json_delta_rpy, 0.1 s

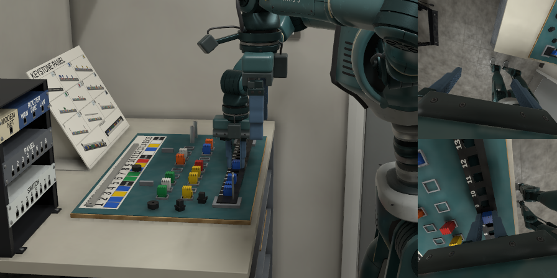R 388 -245 917, 0 0 -100, -100 0 0, 21. L 292 297 1180, 0 0 -100, 0 -100 0, 110. Base. Camera 216 1381 1487, 14 -95 -30, -99 -14 -2

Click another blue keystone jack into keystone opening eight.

{"right": {"rotation": {"roll": 0.2, "pitch": -0.1, "yaw": 0.0}, "grip": 0.00}}
